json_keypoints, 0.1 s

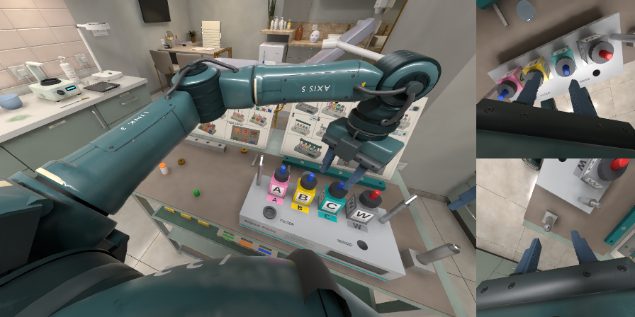R 384 -327 207, -2 1 -100, 77 64 0, 52. L 413 -97 199, 0 0 -100, -60 -80 0, 49. Base. Camera 106 29 478, 68 26 -68, 36 -93 0
{"right": {"points": [386.1, -328.4, 326.6, 356.5, -349.8, 206.8, 412.0, -303.6, 206.5]}, "left": {"points": [413.0, -96.9, 318.8, 392.3, -125.1, 198.9, 433.8, -69.5, 198.7]}, "base": [0.0, 0.0, 0.000]}

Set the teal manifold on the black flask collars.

{"right": {"points": [429.7, -297.3, 303.9, 409.1, -327.3, 184.0, 441.1, -262.6, 184.1]}, "left": {"points": [405.9, -45.9, 345.9, 389.3, -76.3, 226.0, 422.3, -15.3, 225.9]}, "base": [0.0, -0.1, 0.000]}
